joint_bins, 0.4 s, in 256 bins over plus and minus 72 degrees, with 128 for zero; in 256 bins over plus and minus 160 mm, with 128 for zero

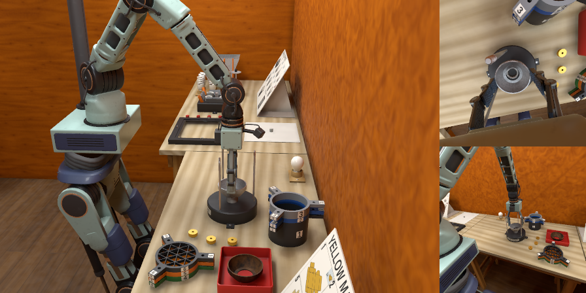R joints 43 39 29 114 -32 36 8, 451 -149 108, 0 0 -100, 0 -100 0, 86. Torso joints 418. Base. Camera 505 -1315 718, -7 92 -39, 100 7 -1

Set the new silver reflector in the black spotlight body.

127 130 127 128 127 126 129 149 128 128 128 128
